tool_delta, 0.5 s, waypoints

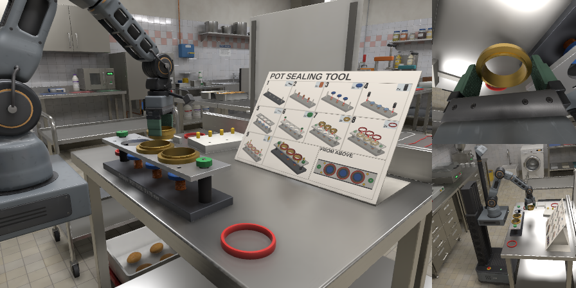R -172 175 896, 0 100 -1, -19 -1 -98, 87. Base. Camera 273, 0 24 97, 100 1 0

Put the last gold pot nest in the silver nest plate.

R491598465500500500490 B500500500
